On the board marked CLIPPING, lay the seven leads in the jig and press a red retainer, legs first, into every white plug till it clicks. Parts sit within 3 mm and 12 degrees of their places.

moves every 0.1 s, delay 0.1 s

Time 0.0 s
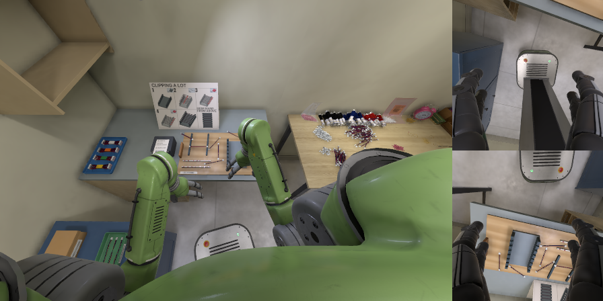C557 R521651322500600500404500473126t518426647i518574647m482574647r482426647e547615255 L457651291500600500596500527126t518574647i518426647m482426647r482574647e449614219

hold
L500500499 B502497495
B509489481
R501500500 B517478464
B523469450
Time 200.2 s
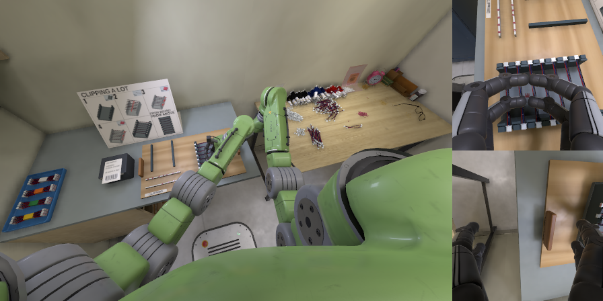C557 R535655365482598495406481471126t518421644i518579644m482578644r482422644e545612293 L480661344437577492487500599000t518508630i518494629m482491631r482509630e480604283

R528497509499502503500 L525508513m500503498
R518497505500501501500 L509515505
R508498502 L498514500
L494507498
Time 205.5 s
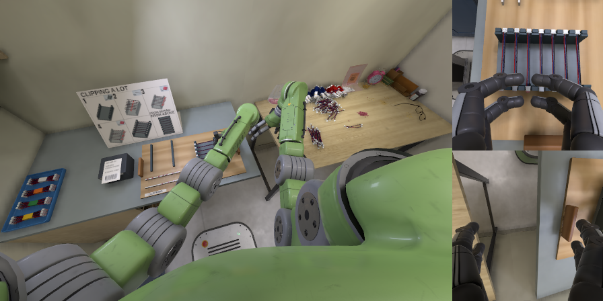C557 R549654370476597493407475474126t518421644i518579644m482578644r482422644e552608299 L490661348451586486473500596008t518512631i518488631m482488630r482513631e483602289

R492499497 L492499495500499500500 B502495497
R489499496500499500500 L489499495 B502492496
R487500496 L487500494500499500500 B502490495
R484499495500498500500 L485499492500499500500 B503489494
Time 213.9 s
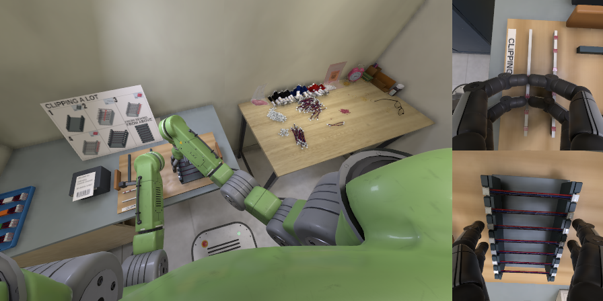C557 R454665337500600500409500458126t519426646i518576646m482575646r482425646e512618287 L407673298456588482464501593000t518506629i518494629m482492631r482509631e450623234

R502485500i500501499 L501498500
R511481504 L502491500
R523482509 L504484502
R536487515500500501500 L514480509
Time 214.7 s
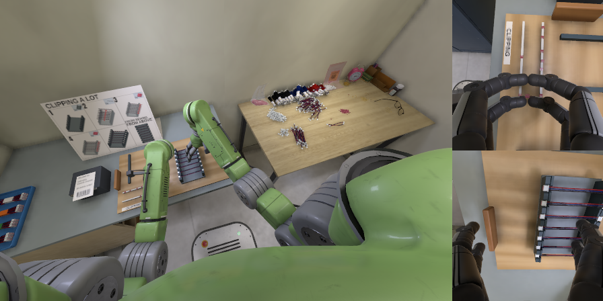C557 R476655347495600499409495460126t519422644i518579644m482578644r482422644e522615288 L418663307454587483465500594000t518507630i518493630m482491631r482509631e450619240

R549497521498502505500 L543492531499505504500
R548497521498502505500 L543493531499505504500
R548496521498502504500 L544494531499505504500
R548497521498502504500e518490510 L544496531499506505500e511496520
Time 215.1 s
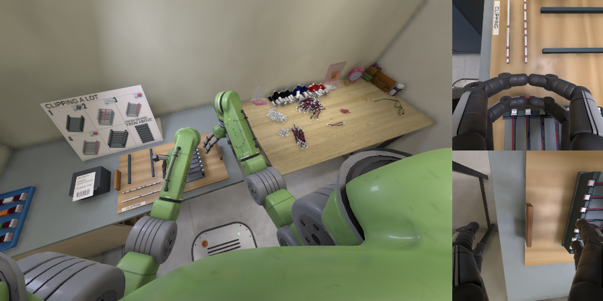C557 R496654356487599496408486463126t519422644i518579644m482578644r482422644e531615290 L436660321447583484471500596000t518507630i518493630m482491631r482509631e454614253

R547497521498502505500 L544497530499506505500
R544497518498502505500 L544498531499505505500
R538497516498502504500 L543499530499505504500
R528497512499501503500 L540500528499505503500
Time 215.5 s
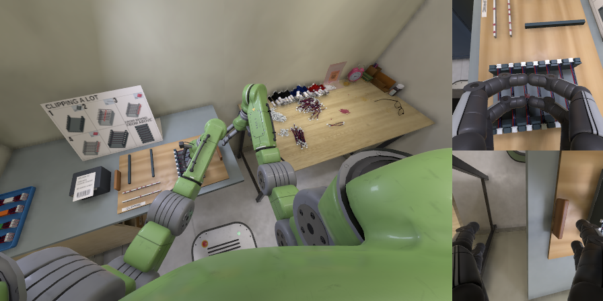C557 R515654365479598492409478466126t519422644i518579644m482578644r482422644e539612295 L455659335439578487479500598000t518507630i518493630m482491631r482509631e464611269

R519498507500501502500e505499506 L535502525500503502500e525485531
R509499502e504498505 L520509515
L506515506
R498498498500500499500 L497513500
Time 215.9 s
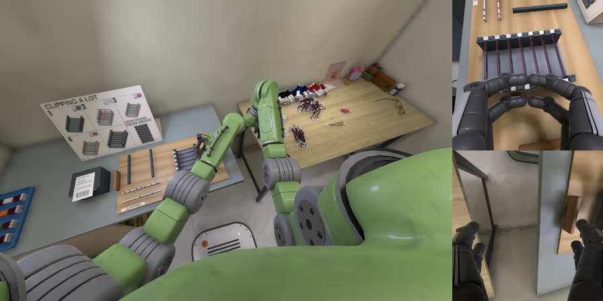C557 R522653368476597492409475467126t519422644i518579644m482578644r482422644e542610298 L467661344436576488482501598000t518507630i518493630m482491631r482509631e473605281

L495507498
R499499499 L496503498
hold
hold
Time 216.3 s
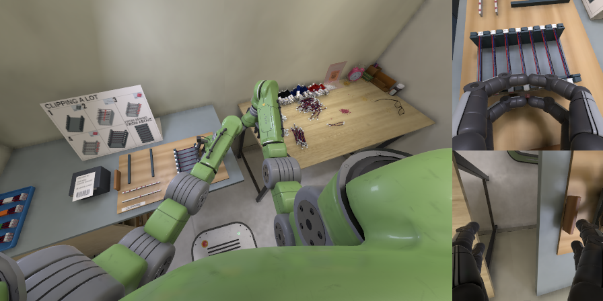C557 R522653368477597492409475467126t519422644i518579644m482578644r482422644e542610298 L466664344436576489482500598000t518507630i518493630m482491631r482509631e474608282

hold
hold
L499499498
R498499498
R497499498
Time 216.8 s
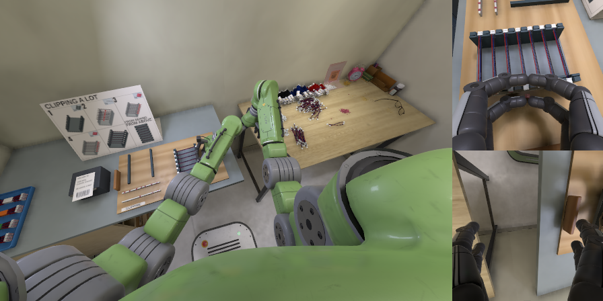C557 R522653368477597492409475467126t519422644i518579644m482578644r482422644e542610298 L466664344436576489482500598000t518507630i518493630m482491631r482509631e473608281

R498499498
hold
hold
L498500499502503501500
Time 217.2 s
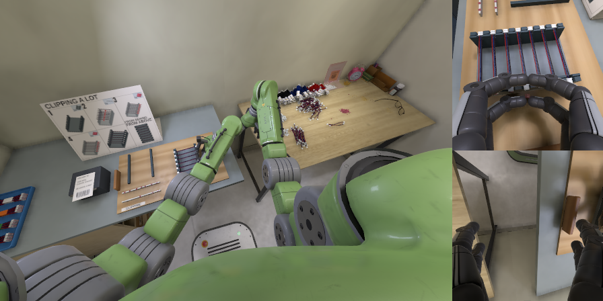C557 R522653368477597492409475467126t519422644i518579644m482578644r482422644e542610298 L466664344436576489482500598000t518507630i518493630m482491631r482509631e473608281

L497500498504505501500
L496500497503503501500
hold
hold
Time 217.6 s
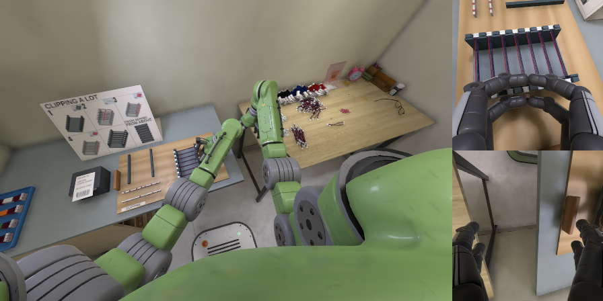C557 R522653368477597492409475467126t519422644i518579644m482578644r482422644e542610298 L465664344435576494487496599000t518507630i518493630m482491631r482509631e472611278

L499500499
L499499498
L499499497
L499499497
hold
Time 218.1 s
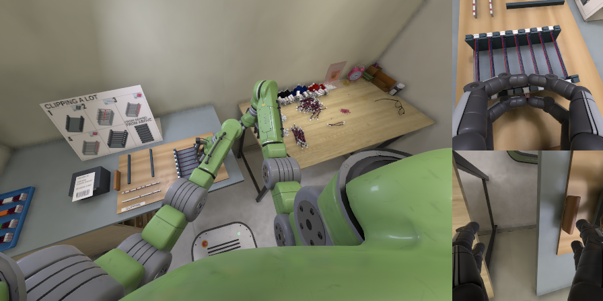C557 R522653368477597492409475467126t519422644i518579644m482578644r482422644e542610298 L465664344435576494487496599000t518507630i518493630m482491631r482509631e472611277

hold
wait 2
L499499498
L498499498
hold
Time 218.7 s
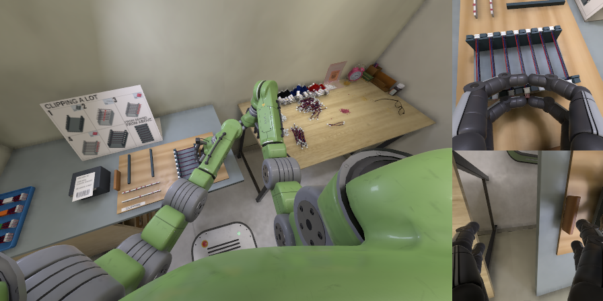C557 R522653368477597492409475467126t519422644i518579644m482578644r482422644e542610298 L465664343435576494487496599000t518507630i518493630m482491631r482509631e472611277

hold
hold
L499500498500501500500
L498499498500502500500
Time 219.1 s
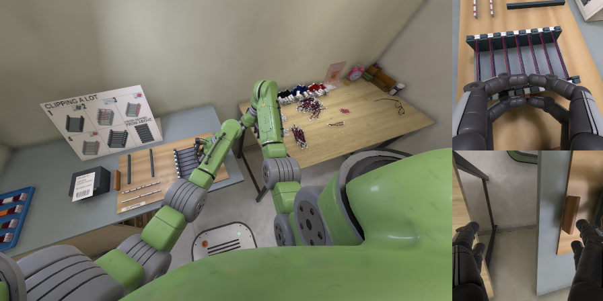C557 R522653368477597492409475467126t519422644i518579644m482578644r482422644e542610298 L464664343435576494487496599000t518507630i518493630m482491630r482509631e472611277

L498499498500502500500
hold
L499500499
hold
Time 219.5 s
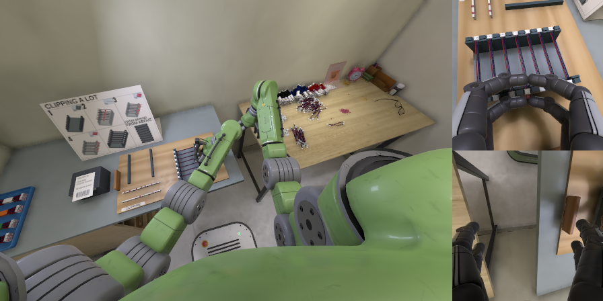C557 R522653368477597492409475467126t519422644i518579644m482578644r482422644e542610298 L464664343435576496489496599000t518507630i518493630m482492630r482509631e471611276

hold
hold
L500499499
hold
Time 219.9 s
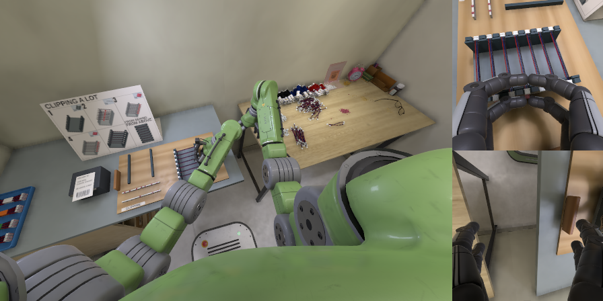C557 R522653368477597492409475467126t519422644i518579644m482578644r482422644e542610298 L464664343435576495489496599000t518507630i518493630m482492630r482509631e472611276

L500500500
L500500500500499500500
L499499499
L498499498
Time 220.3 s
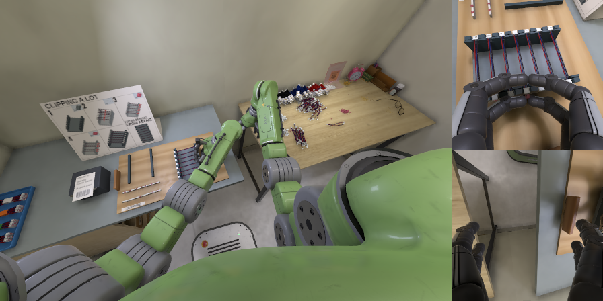C557 R522653368477597492409475467126t519422644i518579644m482578644r482422644e542610298 L465664344435576495488496599000t518507630i518493630m482492630r482509631e472611277

L498499498
hold
L499500498
L499500497
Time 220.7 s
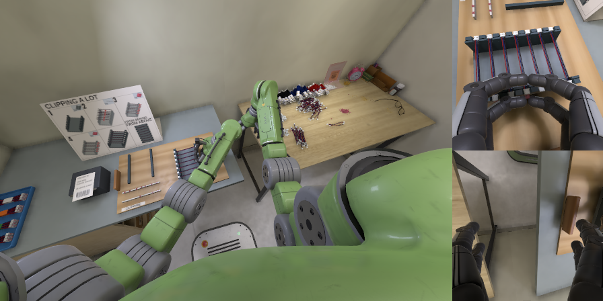C557 R522653368477597492409475467126t519422644i518579644m482578644r482422644e542610298 L464664343435576495488496599000t518507630i518493630m482492630r482509631e472611277

hold
hold
L498499498
hold
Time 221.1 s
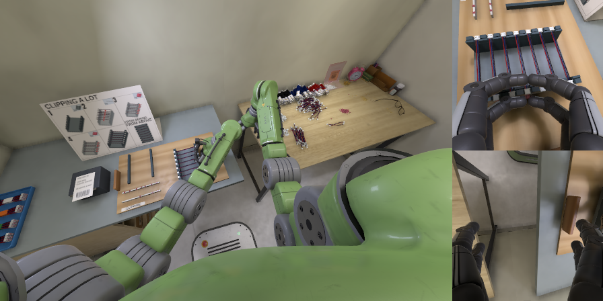C557 R522653368477597492409475467126t519422644i518579644m482578644r482422644e542610298 L464664343435576495488496599000t518507630i518493630m482492630r482509631e472611276

hold
hold
L500500499
L502498500
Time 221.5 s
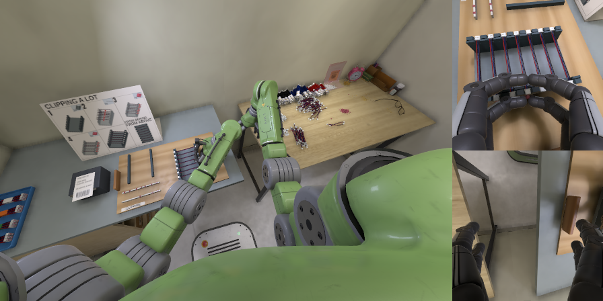C557 R522653368477597492409475467126t519422644i518579644m482578644r482422644e542610298 L464664343435576495488496599000t518507630i518493630m482492630r482509631e471611276

L504492500
L502487499
L490487491
L476491480
